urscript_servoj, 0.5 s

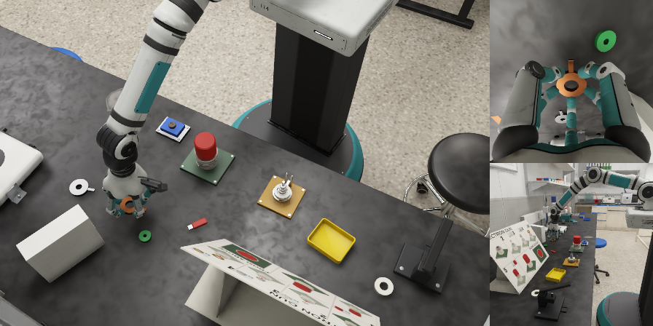R joints 5 66 68 0 38 29, 748 -62 49, 13 -1 -99, 81 -57 12, 46, tips 0 -31 146, 29 -9 146, 18 25 146, -18 25 146, -30 -9 146. Torso joints 728. Base. Camera 1033 536 1153, -43 -33 -84, -60 80 -1
servoj([0.0918, 1.1490, 1.1942, 0.0026, 0.6618, 0.5120])
rq_move(181)
set_thumb([0.000, -0.031, 0.146])
set_index([0.029, -0.009, 0.146])
set_middle([0.018, 0.025, 0.146])
set_ring([-0.018, 0.025, 0.146])
set_little([-0.030, -0.009, 0.146])
set_torso([0.728])
set_base([0.000, 0.000, 0.0000])

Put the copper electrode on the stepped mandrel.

servoj([0.0176, 0.8595, 1.7755, -0.1164, 0.0145, 0.5134])
rq_move(205)
set_thumb([0.000, -0.018, 0.141])
set_index([0.012, -0.004, 0.139])
set_middle([0.008, 0.011, 0.139])
set_ring([-0.008, 0.010, 0.139])
set_little([-0.012, -0.004, 0.139])
set_base([0.000, 0.000, -0.0001])
